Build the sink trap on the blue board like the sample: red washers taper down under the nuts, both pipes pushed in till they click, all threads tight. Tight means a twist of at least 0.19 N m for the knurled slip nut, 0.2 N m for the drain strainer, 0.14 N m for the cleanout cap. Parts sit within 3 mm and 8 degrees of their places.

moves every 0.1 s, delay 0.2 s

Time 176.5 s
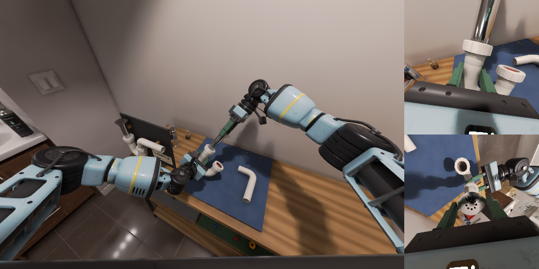C540 R524596362442579480457449426065e589560303 L502626360545531584572542446035e411574300

R499500500532458511500
R499500500532458512500
R500500499532457512500
R500500500532457512500
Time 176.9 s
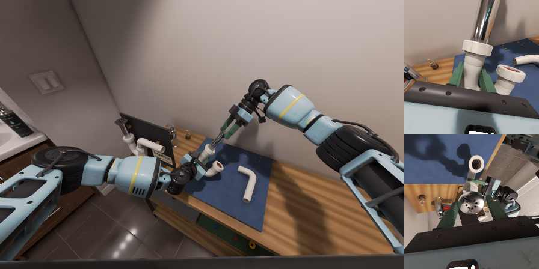C540 R524596362442579479514485402065e588561303 L502626360545531584572542446035e411574300

R500500500532458512500
R500500500532458512500
R500501500532458511500
R500500500532457512500
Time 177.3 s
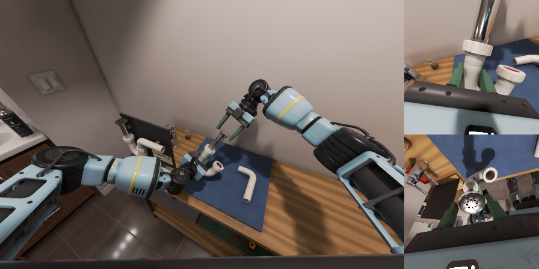C540 R524596362441578479568534435065e587563303 L502626360545531584572542446035e411574300

R500500500532457512500
R500500500532458512500
R499500500532458512500
R500501500532458512500
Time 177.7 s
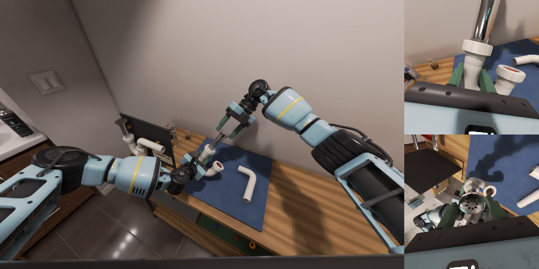C540 R524596362442579479579561510065e587564303 L502626360545531584572542446035e411574300

R500501500532457512500
R500500500532457512500
R499500500533457512500
R500500500532458512500
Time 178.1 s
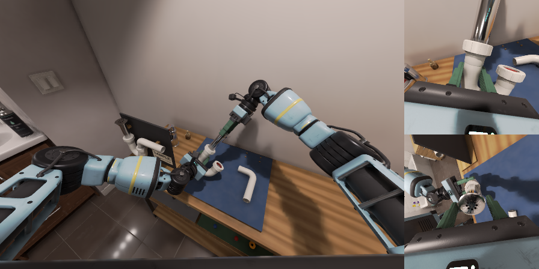C540 R524597362442578479538550578065e586566303 L502626360545531584572542446035e411574300

R500500500532458512500
R500500500532457512500
R500500500532457512500
R500500500532457512500
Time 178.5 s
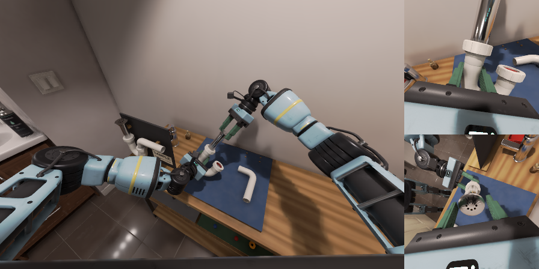C540 R524597362441578479474506596065e586567303 L502626360545531584572542446035e411574300

R500501500532458511500
R499500500532458512500
R499500500532457512500
R500500500532457512500
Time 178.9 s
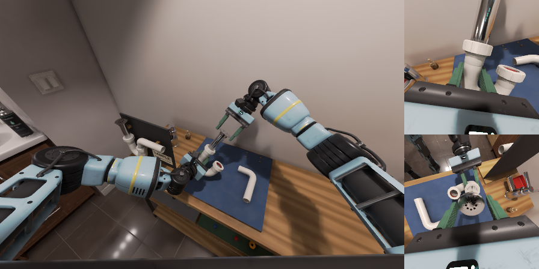C540 R524597362442579479426459553065e585568303 L502626360545531584572542446035e411574300

R500500500532458512500
R500501499524469508500
R500500499511486503500
R500500500
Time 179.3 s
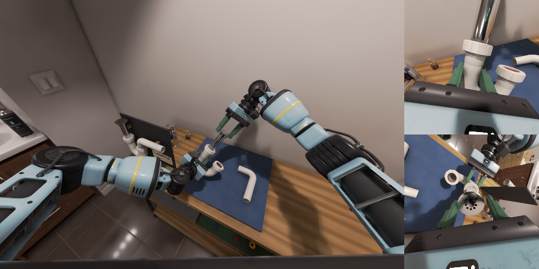C540 R524597362441578479423438486065e584568303 L502626360545531584572542446035e411574300

hold
R500500500500500500460
R500500500500500500460
R500500500500500500460
R500500500500500500460
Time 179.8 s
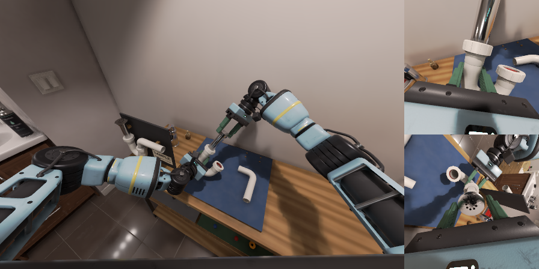C540 R524597362442579479427439470065e584568303 L502626360545531584572542446035e411574300

R500499500500500500490
R500500500491511497490
R500500499478529493490
R499500499471539489500
